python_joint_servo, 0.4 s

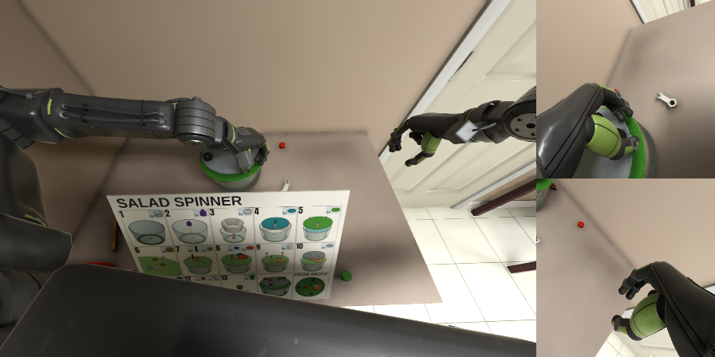R joints 98 74 -93 119 81 -58 22, 453 -268 197, 0 0 -100, 90 45 -1, 33, tips 15 23 124, 24 71 125, 7 70 125, -10 40 66, -21 39 60. L joints 94 51 -101 129 58 -57 53, 412 99 139, 0 1 -100, -81 59 0, 30, tips 15 -24 125, 24 -69 125, 6 -69 125, -10 -41 62, -22 -40 56. Torso joints 405. Base. Head 9 56. Camera 92 9 561, 55 8 -83, 15 -99 0
right.servo_j([1.717, 1.293, -1.629, 2.079, 1.418, -1.019, 0.384])
right.gripper.move(0.033)
right.move_thumb(0.015, 0.023, 0.124)
right.move_index(0.024, 0.071, 0.125)
right.move_middle(0.007, 0.070, 0.125)
right.move_ring(-0.010, 0.040, 0.066)
right.move_little(-0.021, 0.039, 0.060)
left.servo_j([1.642, 0.887, -1.759, 2.252, 1.015, -0.998, 0.917])
left.gripper.move(0.030)
left.move_thumb(0.015, -0.024, 0.125)
left.move_index(0.024, -0.069, 0.125)
left.move_middle(0.006, -0.069, 0.125)
left.move_ring(-0.010, -0.041, 0.062)
left.move_little(-0.022, -0.040, 0.056)
torso.move(0.405)
base.move(0.000, 0.000, 0.000)
head.move(0.150, 0.978)

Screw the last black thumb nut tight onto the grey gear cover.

right.servo_j([1.717, 1.294, -1.630, 2.081, 1.418, -1.019, 0.384])
right.move_thumb(0.015, 0.022, 0.124)
right.move_middle(0.007, 0.071, 0.125)
left.servo_j([1.560, 0.744, -1.667, 2.307, 0.839, -1.446, 1.518])
left.gripper.move(0.028)
left.move_thumb(0.015, -0.024, 0.124)
left.move_index(0.024, -0.069, 0.126)
left.move_middle(0.006, -0.066, 0.124)
left.move_ring(-0.010, -0.041, 0.063)
left.move_little(-0.021, -0.040, 0.057)
